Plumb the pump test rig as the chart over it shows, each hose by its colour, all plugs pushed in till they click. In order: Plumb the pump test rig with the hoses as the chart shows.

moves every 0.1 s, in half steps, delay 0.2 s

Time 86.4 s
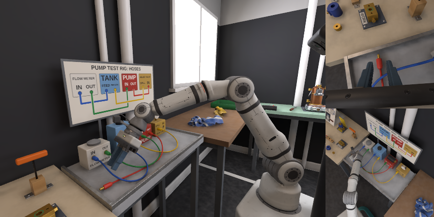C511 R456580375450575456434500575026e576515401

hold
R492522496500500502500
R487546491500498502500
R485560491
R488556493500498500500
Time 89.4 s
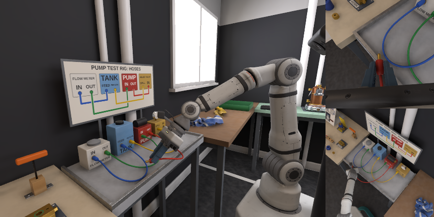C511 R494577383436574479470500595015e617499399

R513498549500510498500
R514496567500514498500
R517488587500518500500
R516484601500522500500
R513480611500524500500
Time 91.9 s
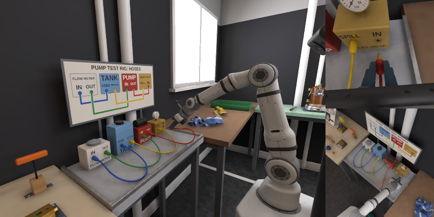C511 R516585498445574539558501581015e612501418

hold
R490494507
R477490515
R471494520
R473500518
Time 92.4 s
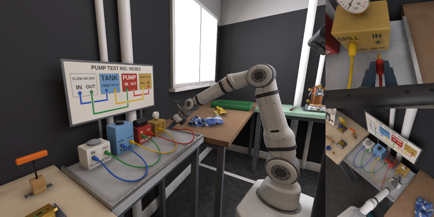C511 R514585499445574539559501581015e610502419

R477504517
R479506515
R479504515
R481500515
R477500517
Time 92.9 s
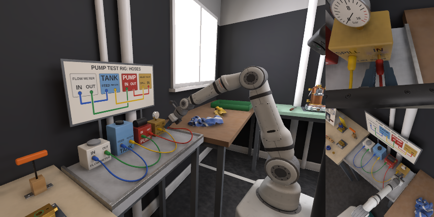C511 R508586503445574539559501581015e605504424

R477498515502500500500
R477498515
R485500509
R494498504
R500498498
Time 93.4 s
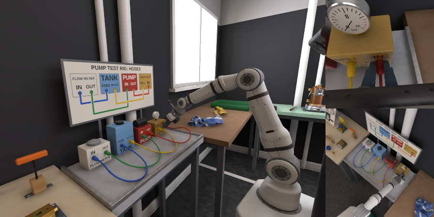C511 R506586505447575539559500581015e602506426

R502498496
hold
hold
R502498498500500500514
hold
hold
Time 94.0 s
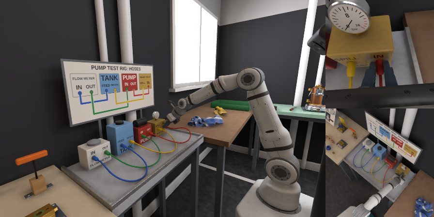C511 R506586505446574540559500581015e603505425

hold
R502496496
R517470487
R530444474500500500505
R537432454
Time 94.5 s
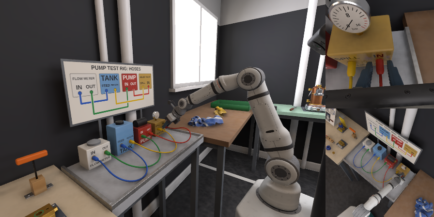C511 R506585504446574540559500581029e603505425

R532440438500500500508
R525454419
R518466407500500500509
R512476401
R512478399498500500509
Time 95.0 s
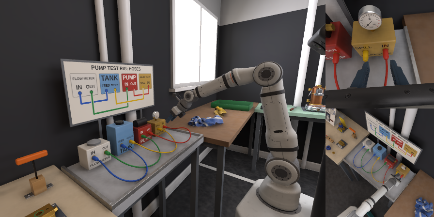C511 R513571492445574540559500581042e616500413

R512480397
R510480400498500500506
R507482412
R506486430
R505492458500498498500
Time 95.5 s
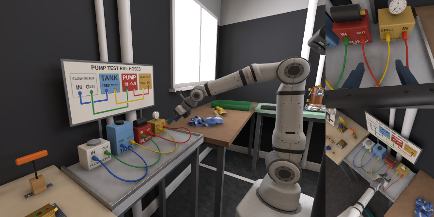C511 R516565466445574540559501581066e629498401

hold
hold
hold
hold
hold
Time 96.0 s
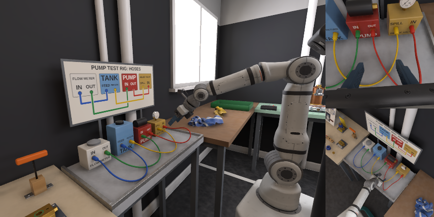C511 R517563456445574540559500581066e634498399

hold
hold
hold
hold
hold
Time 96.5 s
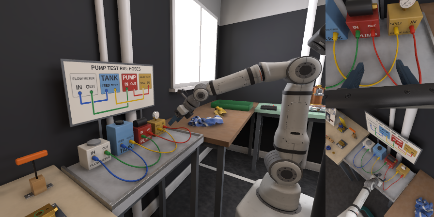C511 R517563456445574539559500581066e634498399

hold
hold
hold
hold
hold
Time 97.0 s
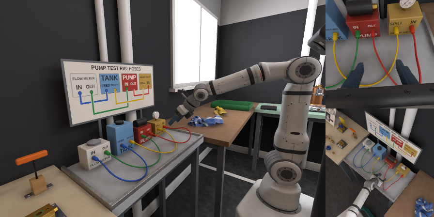C511 R517563456445574539559500581066e634498399

done
